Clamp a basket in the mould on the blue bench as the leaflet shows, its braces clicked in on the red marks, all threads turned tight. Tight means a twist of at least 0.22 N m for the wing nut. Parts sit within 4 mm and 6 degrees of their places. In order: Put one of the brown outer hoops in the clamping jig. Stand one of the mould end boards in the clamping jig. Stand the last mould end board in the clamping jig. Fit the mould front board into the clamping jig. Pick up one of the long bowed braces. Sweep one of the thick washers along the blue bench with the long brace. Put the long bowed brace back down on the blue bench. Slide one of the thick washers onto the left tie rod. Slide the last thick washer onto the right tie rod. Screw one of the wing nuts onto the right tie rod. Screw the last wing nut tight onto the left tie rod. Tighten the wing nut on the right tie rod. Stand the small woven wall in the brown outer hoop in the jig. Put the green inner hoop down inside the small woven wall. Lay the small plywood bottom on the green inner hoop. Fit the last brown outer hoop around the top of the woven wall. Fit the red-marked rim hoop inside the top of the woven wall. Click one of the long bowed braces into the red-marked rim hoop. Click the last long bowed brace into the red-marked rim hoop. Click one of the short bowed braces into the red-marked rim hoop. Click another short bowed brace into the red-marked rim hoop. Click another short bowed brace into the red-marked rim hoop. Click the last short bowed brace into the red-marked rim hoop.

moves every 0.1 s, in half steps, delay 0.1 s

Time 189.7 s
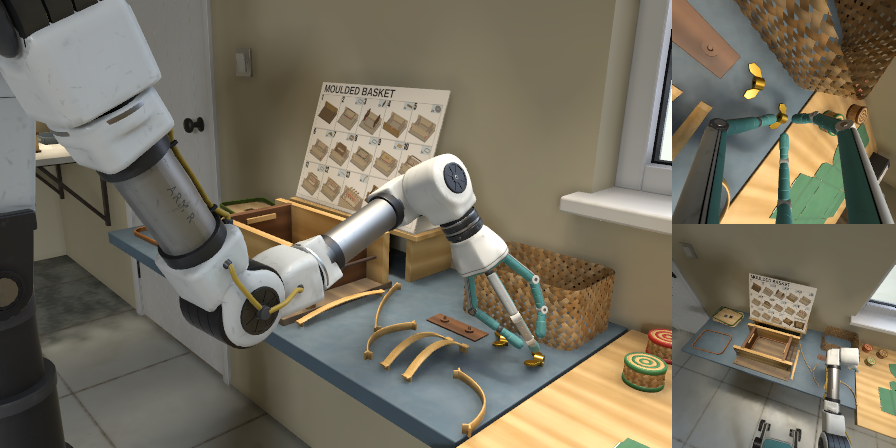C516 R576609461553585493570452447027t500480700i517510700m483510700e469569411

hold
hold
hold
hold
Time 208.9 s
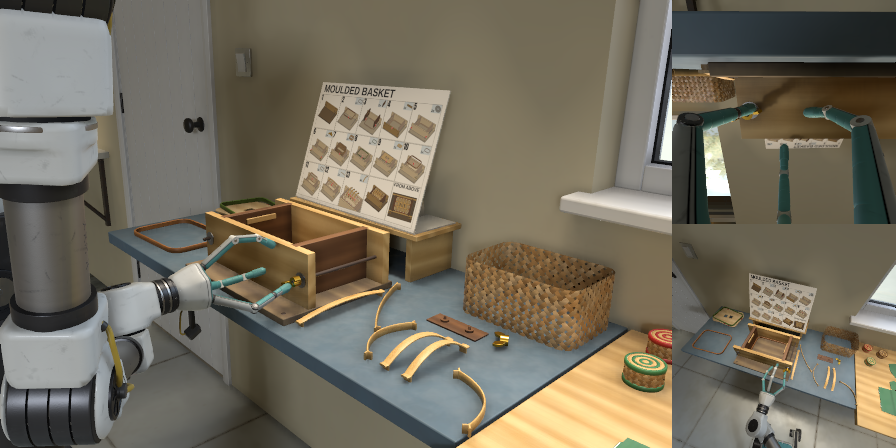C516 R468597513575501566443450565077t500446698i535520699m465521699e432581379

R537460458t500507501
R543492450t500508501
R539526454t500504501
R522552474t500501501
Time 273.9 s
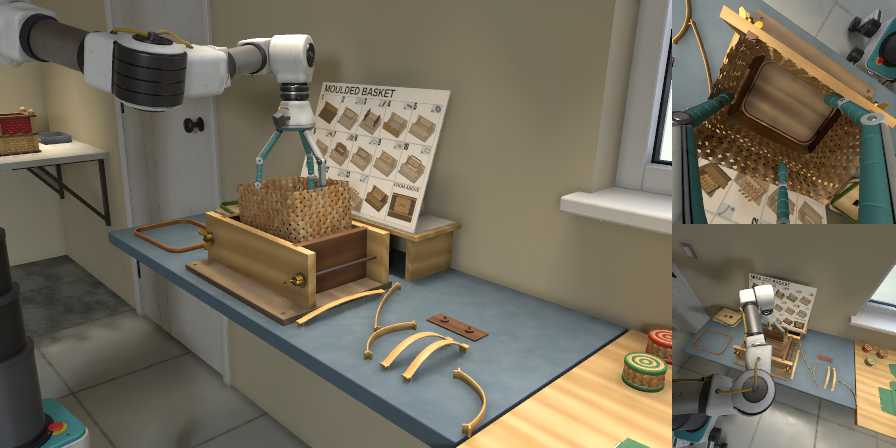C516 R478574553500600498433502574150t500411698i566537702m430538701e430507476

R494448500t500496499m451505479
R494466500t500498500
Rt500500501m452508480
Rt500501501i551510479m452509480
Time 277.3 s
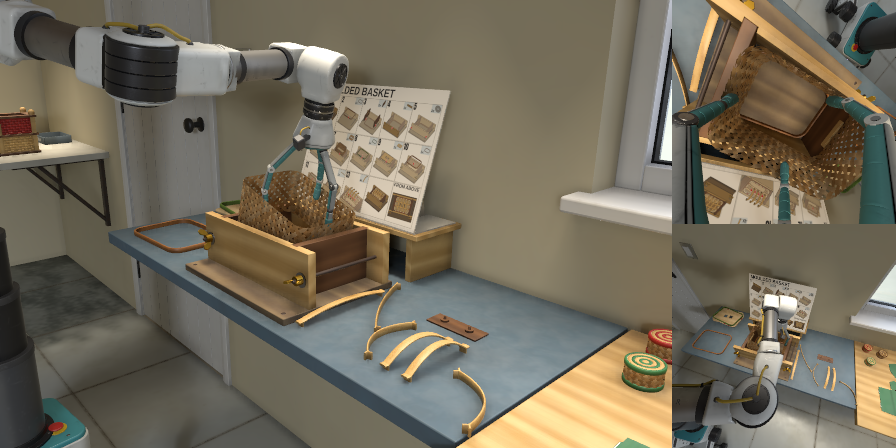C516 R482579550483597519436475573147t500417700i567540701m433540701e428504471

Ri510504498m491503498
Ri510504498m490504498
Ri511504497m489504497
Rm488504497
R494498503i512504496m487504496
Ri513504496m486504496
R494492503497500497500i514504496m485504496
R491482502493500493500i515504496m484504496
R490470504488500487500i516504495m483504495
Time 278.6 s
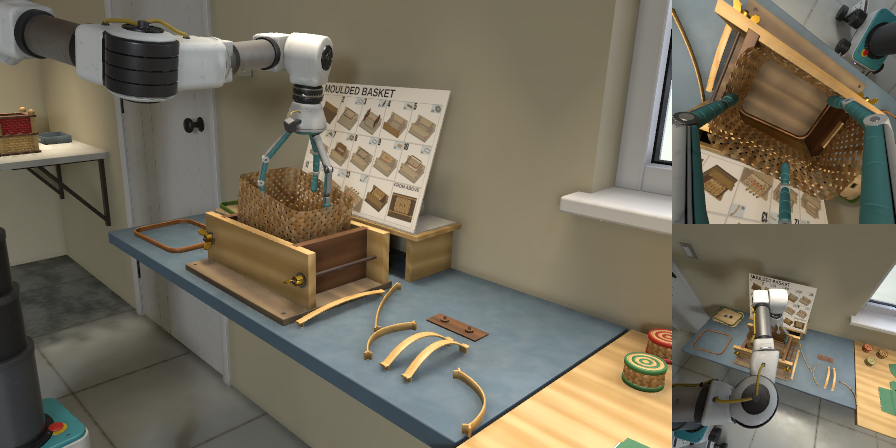C516 R481573550493599509434489574148t500417700i567541701m432542701e428503471

Ri520504494
Ri521504494m479504494
Ri522504493m478504493
Ri523504493m477504493
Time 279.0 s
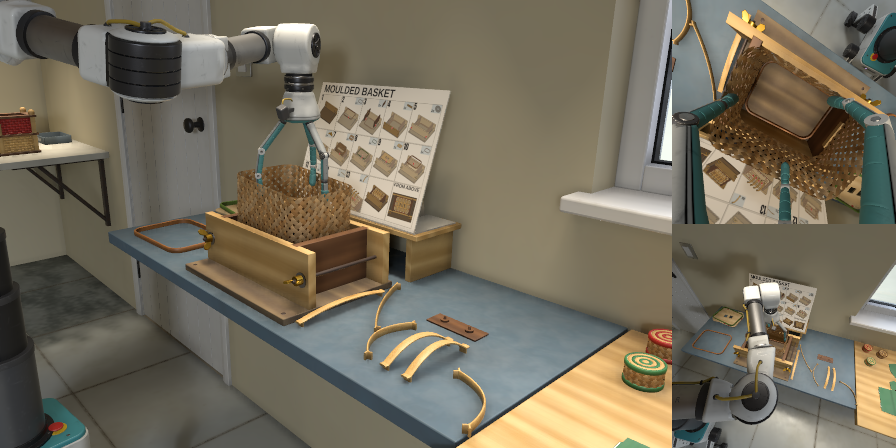C516 R480570551498600503434496575148t500417700i567541700m432542701e429503472

Ri524504493m476504493
R497496500499500499500i525504493m475504493
R497500500i526504492m475504492
R497502500496500498500m474504492
R497506500496498498500i527504492m473504492
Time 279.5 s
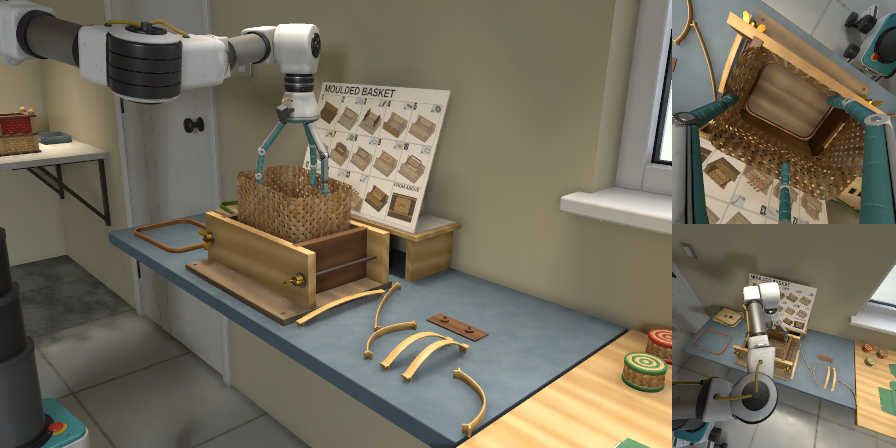C516 R480570550499600503434497575148t500417700i568541700m433541700e429503473

R496508501495498497500i528504491m472504491
R493510504496500496500i529505491m471505491
R490512507495500494500m470505490
R490516507495500494500i530505490m469505490
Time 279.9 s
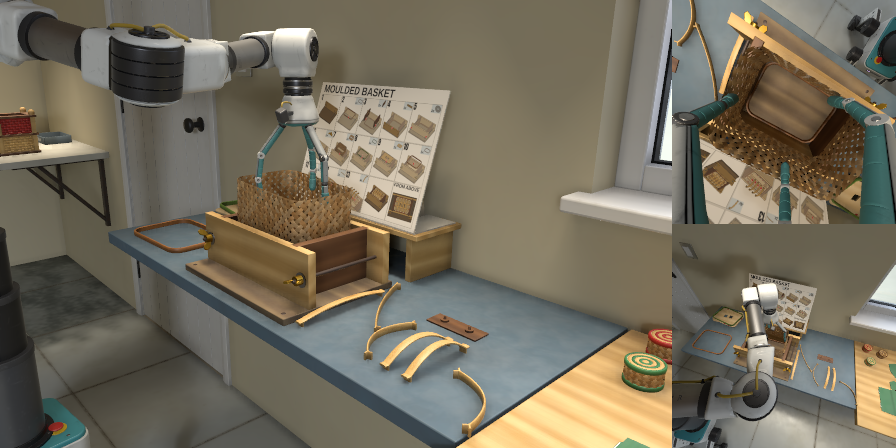C516 R480572550500600500433500575148t500417700i568541700m433541701e429505474

R491518508493500495500i531505490
R493514504i532505490m468505489
Rm467505489
R497500500i533505489m466505489
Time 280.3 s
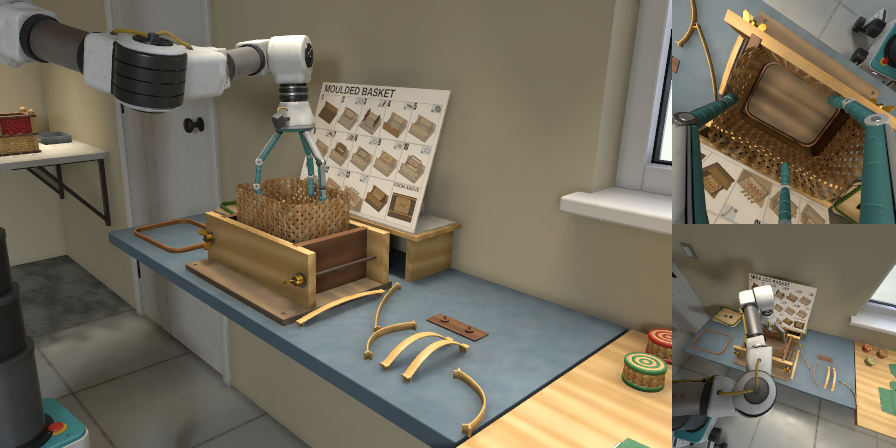C516 R479575551502600496433504575148t500417700i568542700m433541701e429507475

Ri533504489m465505488
Ri534505489m464505488
Ri535505488m463506487
Rm462506487
Ri536505488
R499496499i537505487m461506486
Rm460506486
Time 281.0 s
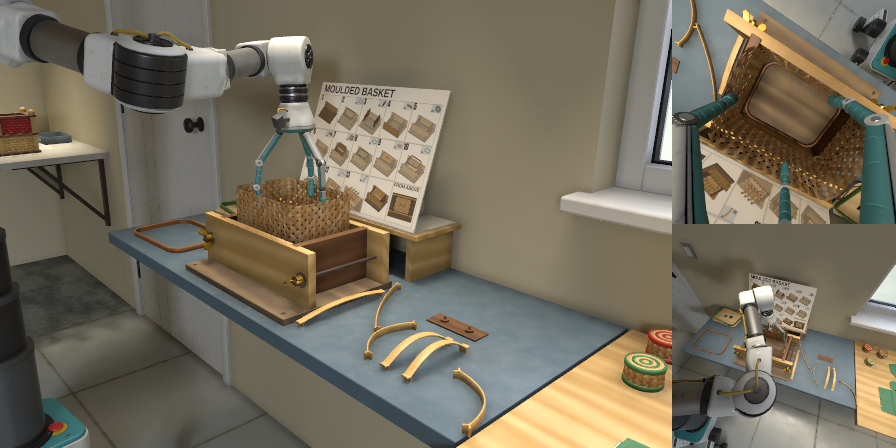C516 R479575551503600496434504575148t500417700i568542701m433541701e429507475

Ri538505486m459506485
Ri539505486m458506485
Ri540505486
Ri540505485m457507484
Ri541505485m456507484
R497508500i542506485m455507483
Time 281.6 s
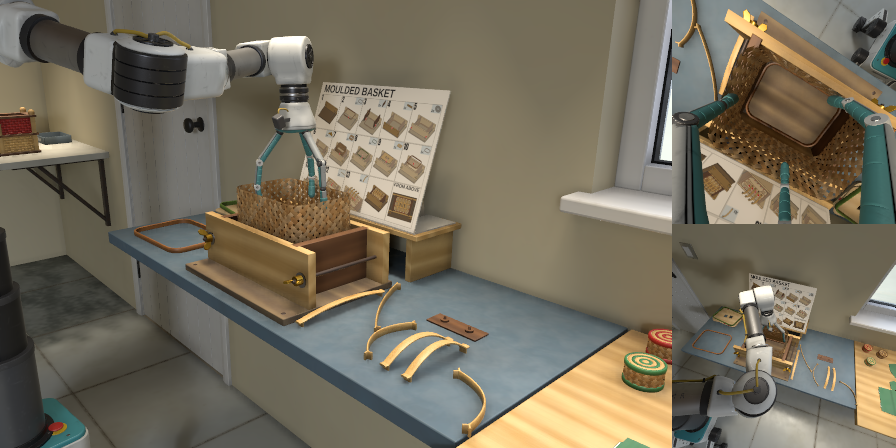C516 R479575551503600496434504575148t500417700i568541701m432541701e429507475

R499532501496500501500i542506484
R500554503494500503500i543506484m454508482
R501568504494500505500i544506484m453508482
R500558503496500504500i545507483m452508481
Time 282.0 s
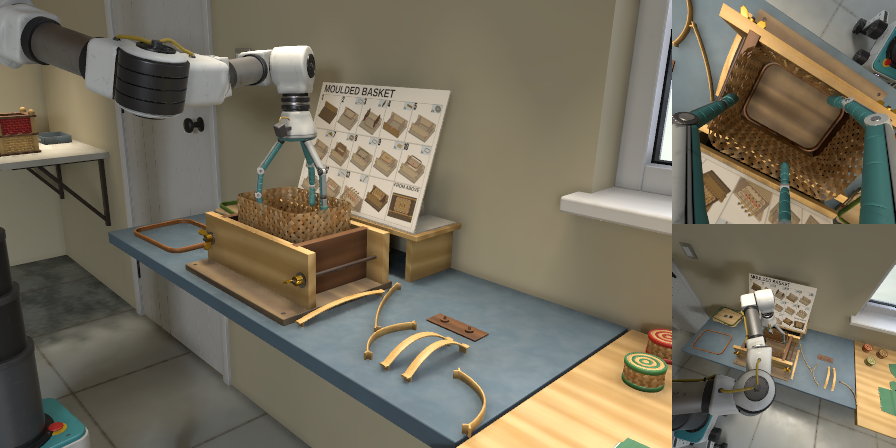C516 R480580551502600495434505575148t500417700i568541701m432541701e430509477

R499534501
Ri546507482
Ri547507482m452507481
Ri547507481
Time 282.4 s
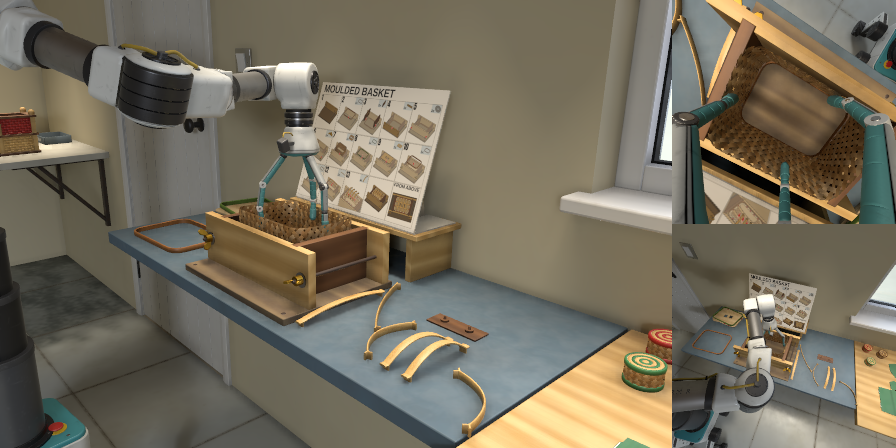C516 R480588552500600493433505574148t500417700i568541701m432541701e430513479

Rm451507481
R497492500i548507481
R496468498501500499500
R494444500503500497500m451506481
R493442498503500495500
hold
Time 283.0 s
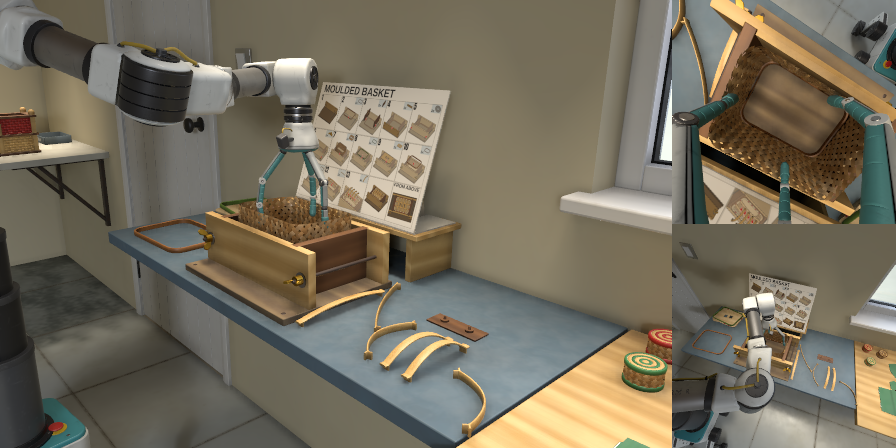C516 R480584551500600493434505575148t500417700i568541701m432541701e430511478

R497512500499500501500i549506481
R501550501497500505500
R501554501m450506481
hold
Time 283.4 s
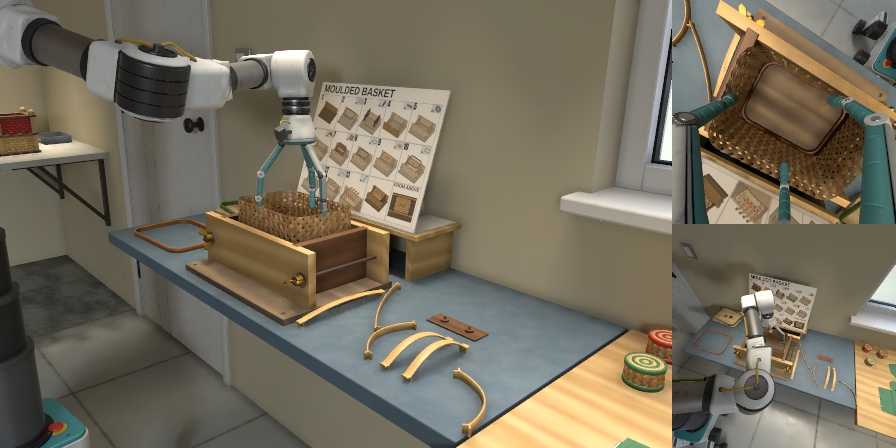C516 R480583551501600493434505575148t500417700i568541701m432540701e430511478

hold
Ri549506481
Rm450505481
hold
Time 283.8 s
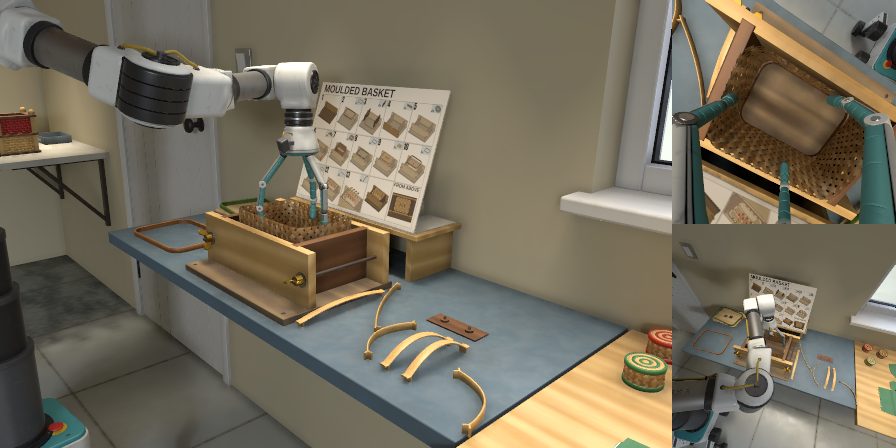C516 R480587552500600493434505575148t500417700i568540701m432540701e430513479

R496500498i549505481
R495506497m450505480e499492493
R495510497e499492493
R496508498e499498496
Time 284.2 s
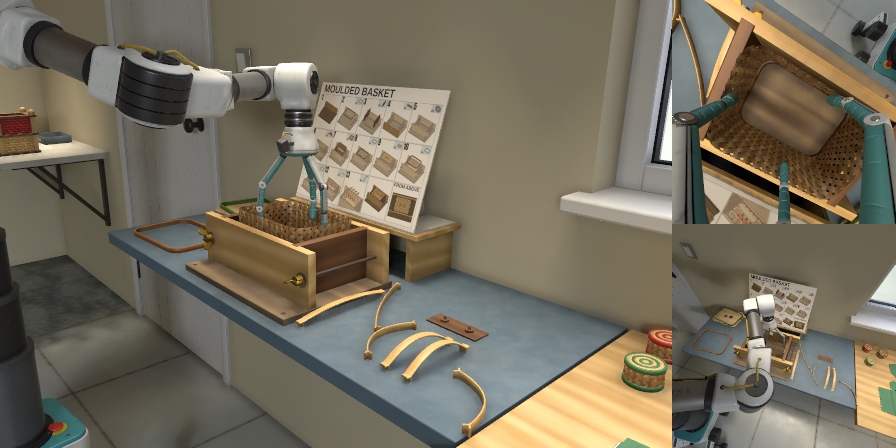C516 R480588552500600493434505575147t500417700i568540701m432540701e430513479

R500504500
R503502503
R504500504
R507498505
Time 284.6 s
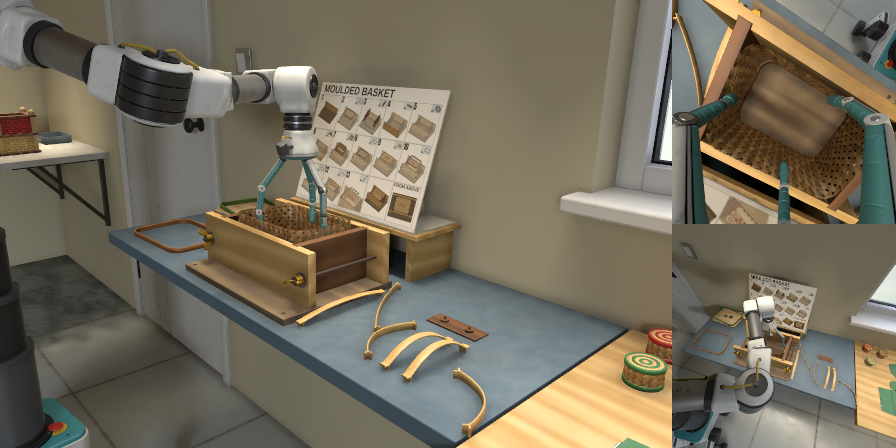C516 R479589552500600493433505574147t500417700i568540701m433539701e430513479

R505500503501500499500i549505480
R500502500504500496500
R497504497506500495500
R495504494506500495500i549504481
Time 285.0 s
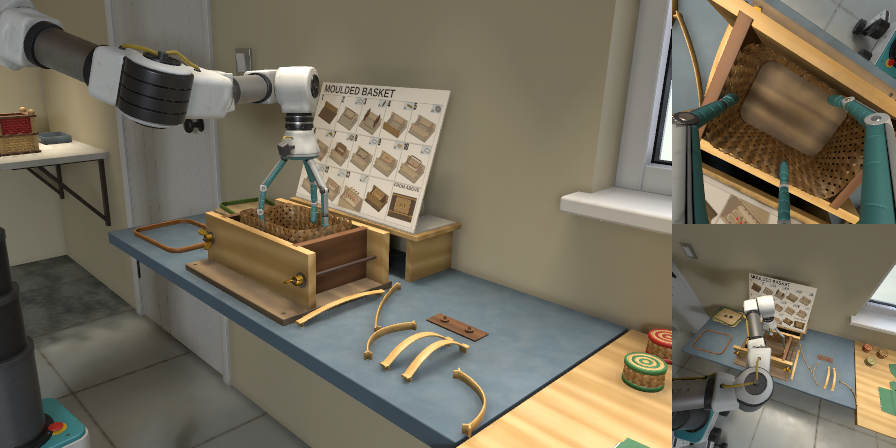C516 R480590552500600493434505575147t500417700i569541700m433539701e430513480

R495506494
R495506494503500497500
R496508496
R495510497
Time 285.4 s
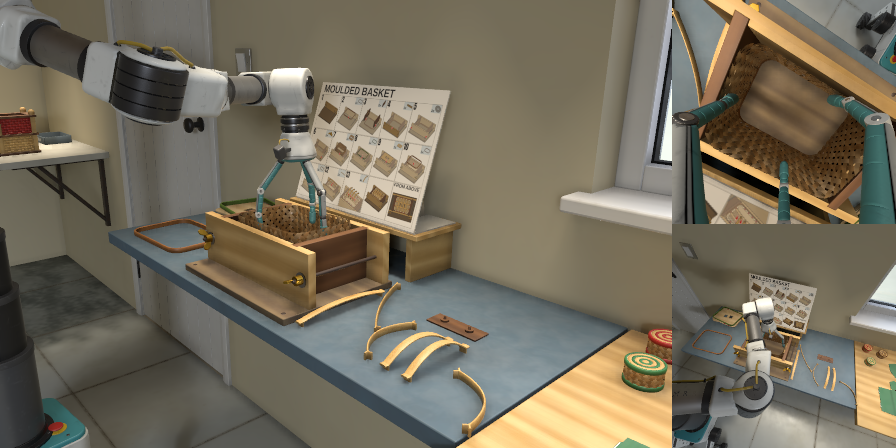C516 R479590552502600496434505575147t500417700i569540700m433539701e429512477

R495508497
hold
R497504494
hold
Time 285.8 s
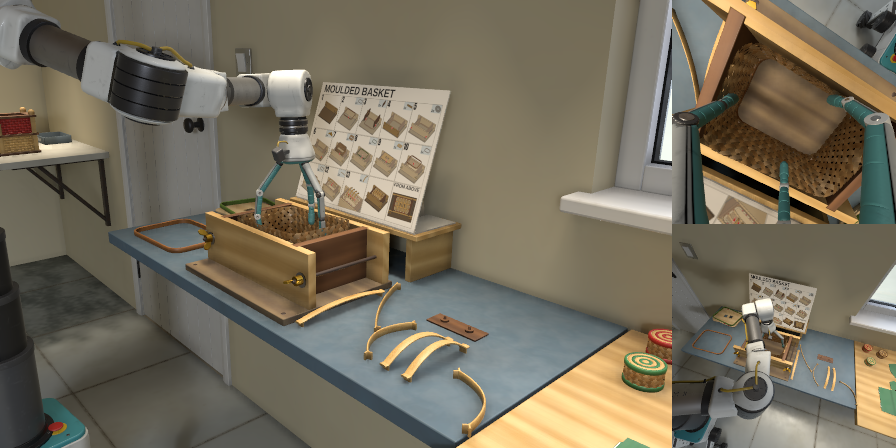C516 R479591552503600496434504575147t500417700i569540701m433539701e429512476

hold
R500486497497500503500m449505480
R501472499494500505500
R501470499494500505500
hold
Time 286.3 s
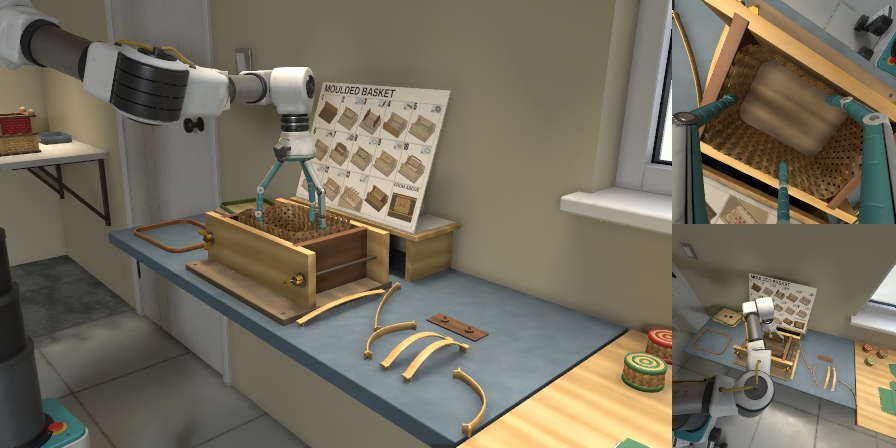C516 R479589552501600495434505575146t500417700i568539701m432538701e429512477

Rm450507480
hold
hold
hold
R496502504
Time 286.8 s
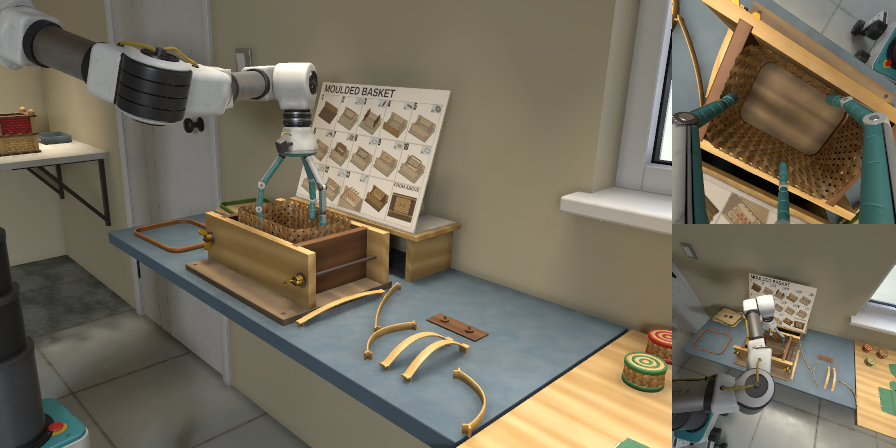C516 R479588552500600493434505575146t500417700i568538701m432538701e430512478

R494506505499498499500
R494508505m450508481
R496506504i550507480
R500502503
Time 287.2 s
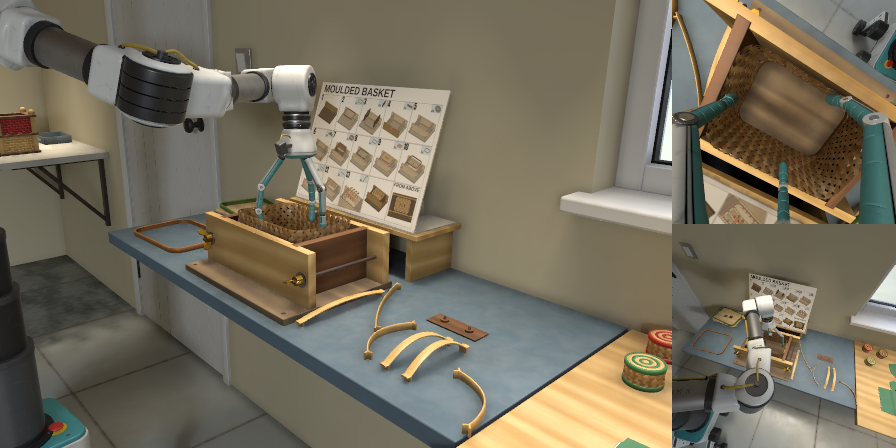C516 R479589552500600493433505574146t500417700i568538701m432538701e430513479

R504500504i549508480m450509480
R505498506
R504498507
R500498503503500497500m451509480
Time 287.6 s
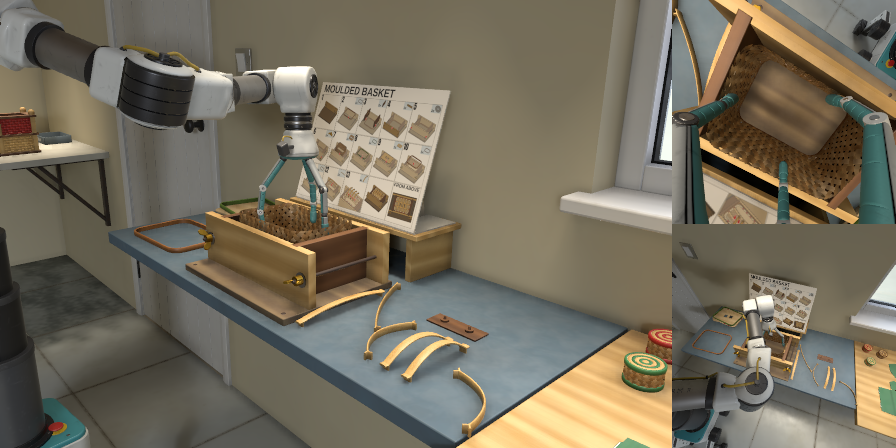C516 R480590553500600493433506574146t500417700i568538701m433538701e430514480

R494500500504500496500
R493502495506500495500i548508481
R490504495506500495500
R490504495m450510481
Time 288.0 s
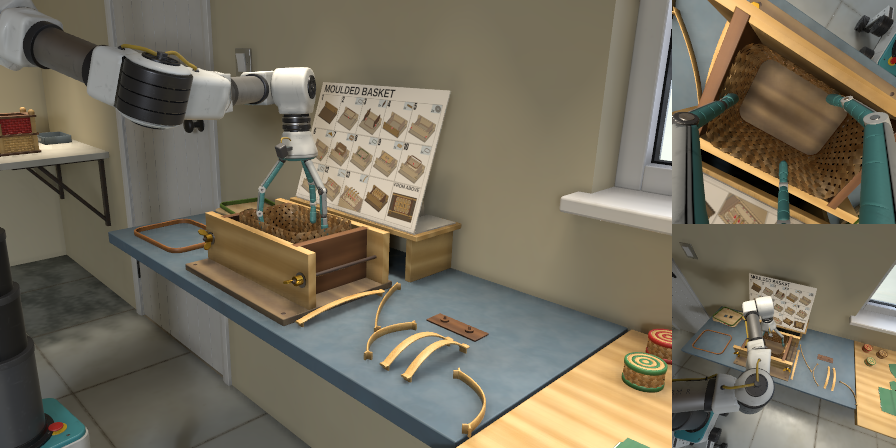C516 R480590553502600495433505574146t500417700i569538701m433537701e429513479

R493504495i548509481
R493504495i548509481
R495504497
Rm451510481
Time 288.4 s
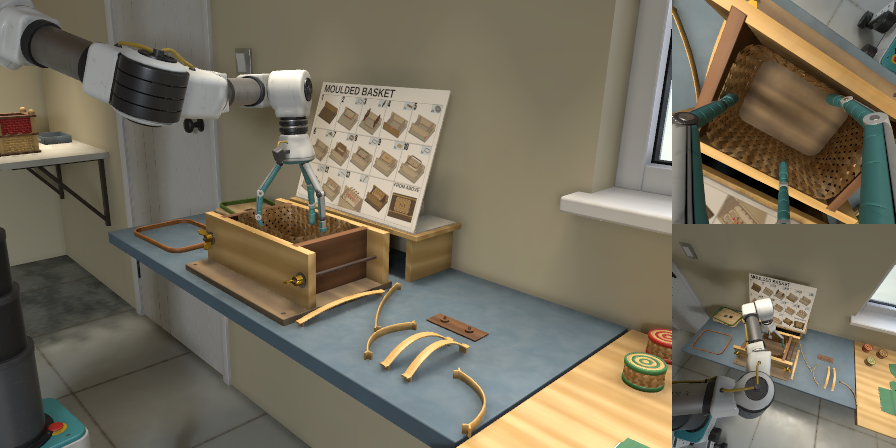C516 R479591552503600496433505574146t500417700i569538701m433538701e429512477

Ri548509481
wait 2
R497498500i548510481m451510481
R496500501
Ri547510481
R496500501m452511481
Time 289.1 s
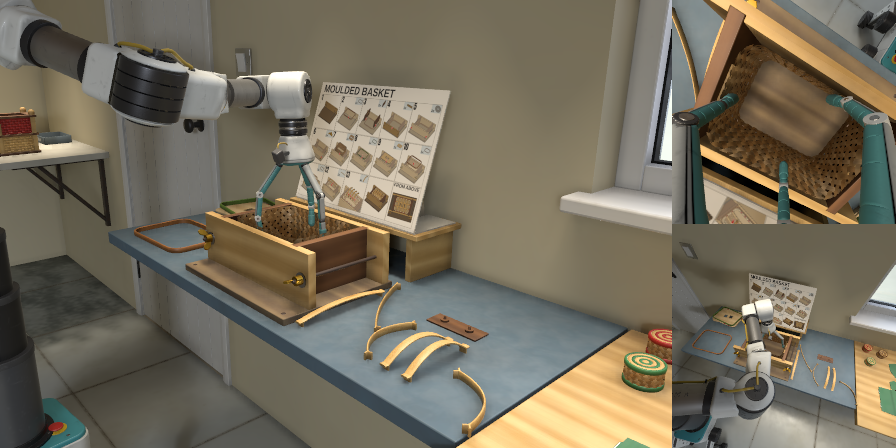C516 R479592552503600496433505574146t500417700i568539701m433538701e429512476

R497498500
hold
hold
Rt500505500i511501496m488502496
Ri502500498m497500498
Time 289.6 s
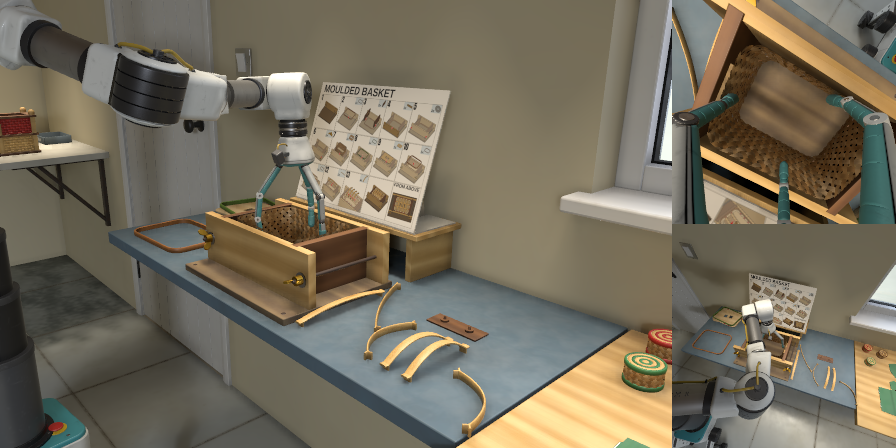C516 R479593552503600496433505574146t500417700i568539701m433539701e429512476

Rt500505500i499500499m499500499
Rt500505500i495498500m505497500
Rt500514501i484491501m516491501
Rt500499500i501500500m499501500
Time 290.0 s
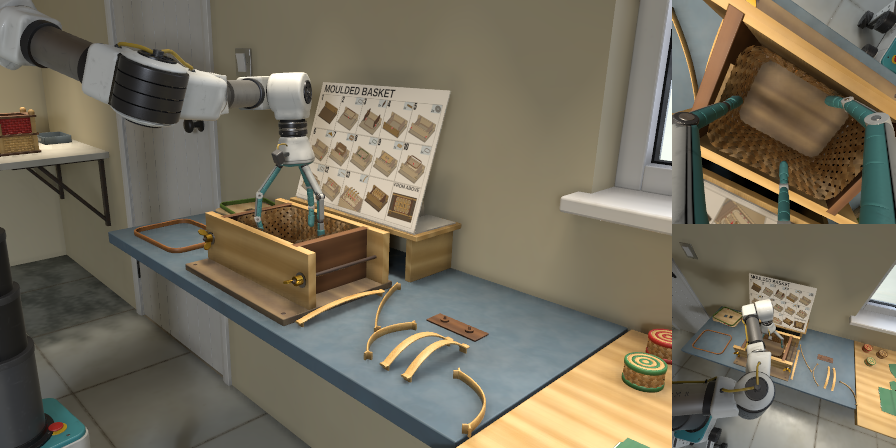C516 R479592552503600496433505574136t500425700i564537700m436537700e429512476

Rm494504499
Rt500492499i510506499
hold
hold
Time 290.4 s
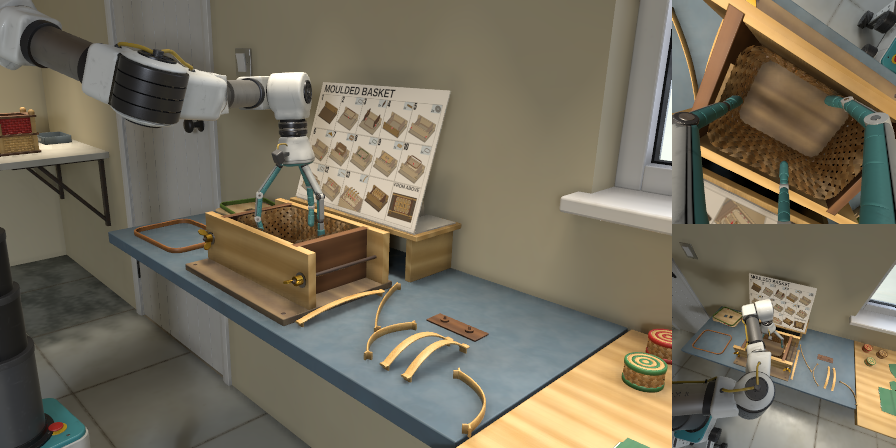C516 R479592552503600496433505574140t500423699i566538700m434538700e429512476

R497466500
R494434505
R481410527m499500500
R467408553
R452418581
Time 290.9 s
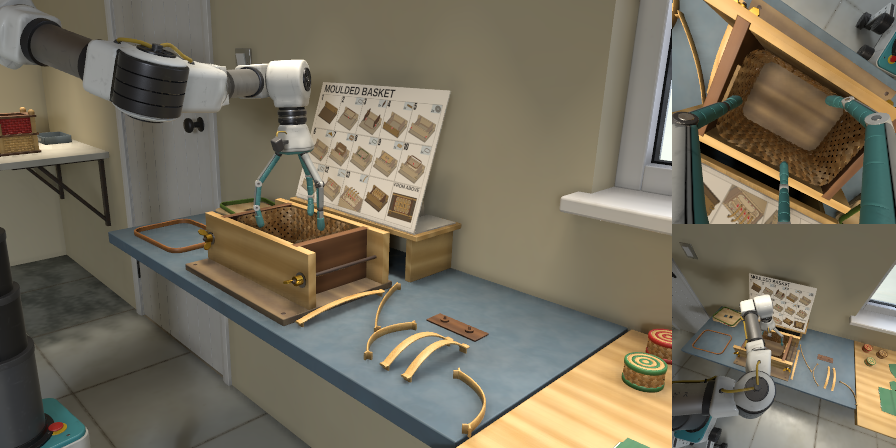C516 R478584553503600496433505574141t500423699i567538700m433539700e429510476

R446426596500498500500
R439440606500488500500
R436452611499476501500e522518588
R431470615500464503500e523502589
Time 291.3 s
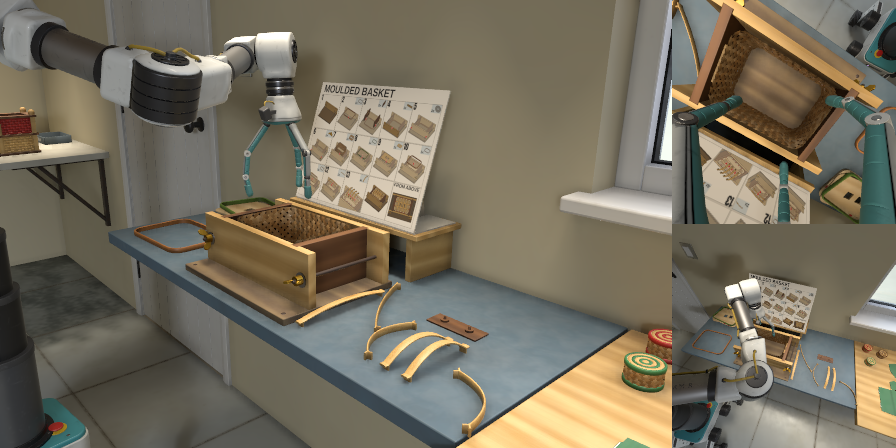C516 R470572568503600497432505573141t500423699i567539700m433539700e433514487

R431482618500456503500e523488586
R433496617500452503500e519490587
R434508618500450503500e516488590
R437520618500450503500e509500594
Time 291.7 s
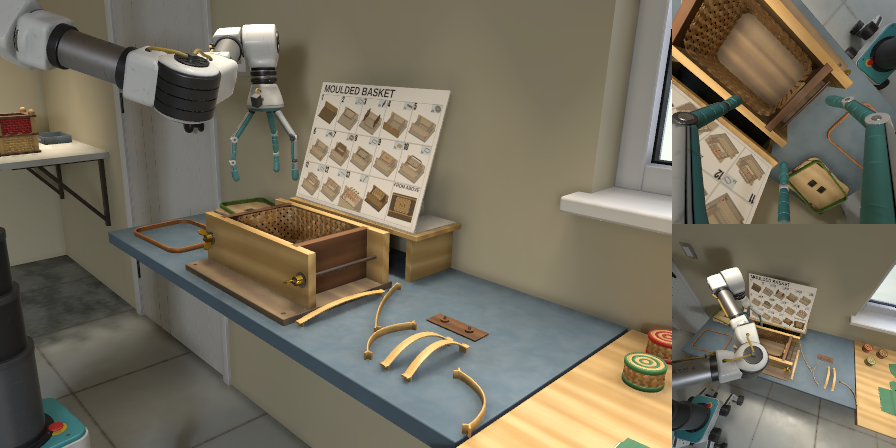C516 R459568588503600497417504555141t500423699i567539700m433539700e437514503

R439530618501450501500e502510595
R444540614501450501500
R447546615501452501500
R452552615503452503500
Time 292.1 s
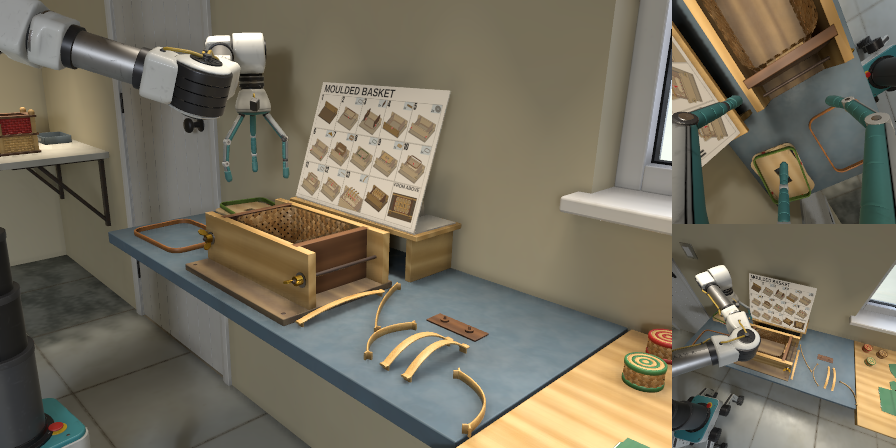C516 R450572606502600497405503532141t500423699i567539700m433539700e437515521

R457556614503452503500
R461560613501452501500
R464564613503454500500
R467564613503454500500
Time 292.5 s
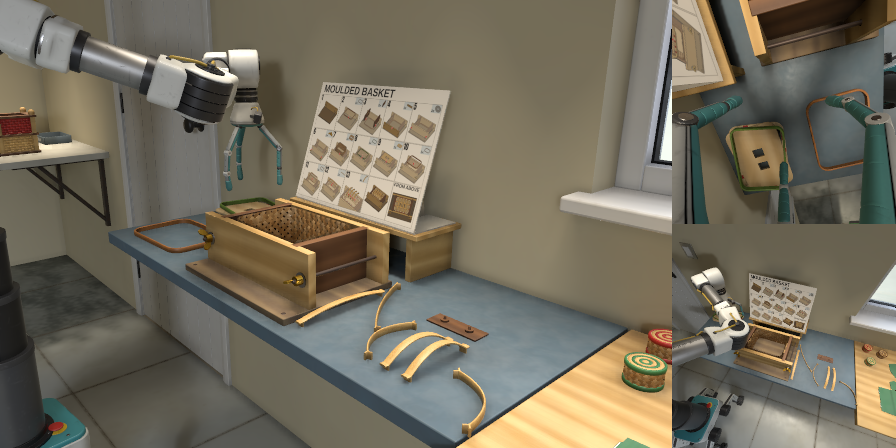C516 R441583628501600498400501500141t500423699i567539700m433539700e433519539

R471564615503454500500
R474562615503454500500
R472562616503454500500
R471558617503454500500
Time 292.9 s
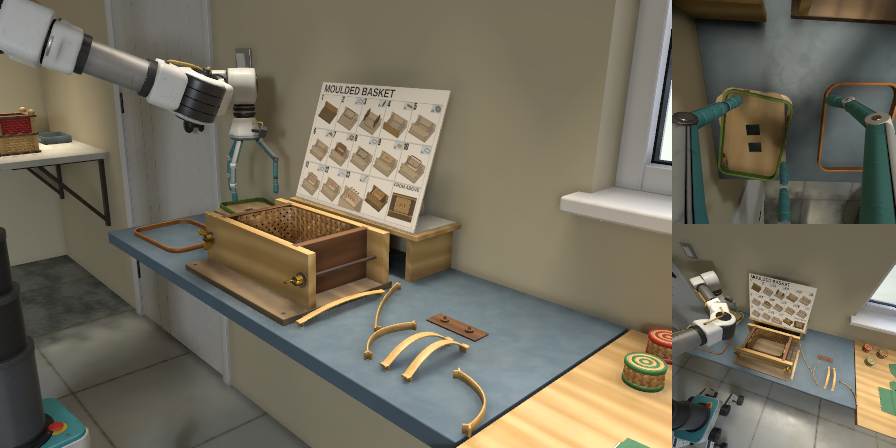C516 R437594648500600498404499473141t500423699i567539700m433539700e425521558

R472550613504456499500
R480532580503468497500
R489514542
hold
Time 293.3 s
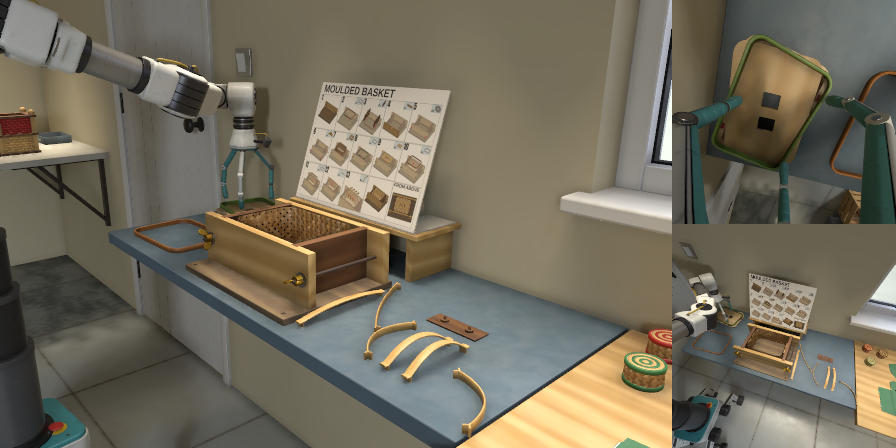C516 R432604667499600499414499449141t500423699i567539700m433538700e412520578

hold
hold
hold
R502524496
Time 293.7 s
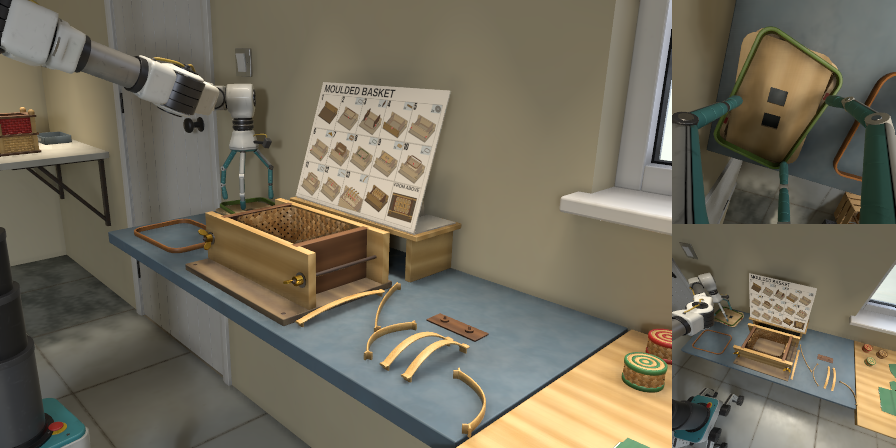C516 R432604669500600500415500447141t500423699i567539700m433539700e411520579

R505548493501502501500
R505548493
R502526496
hold
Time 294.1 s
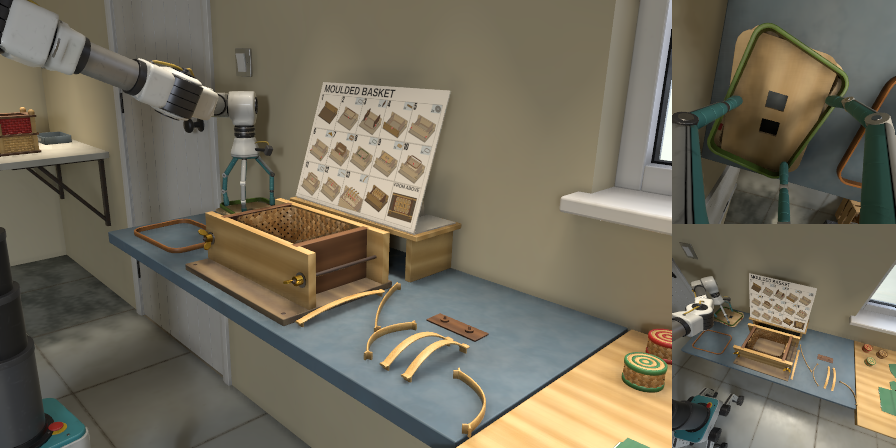C516 R433610668499600500415500448141t500423699i567539700m433538700e409522580

hold
hold
hold
Rt500494500i505503500m495503500
Rt500489500i510506500m491506500
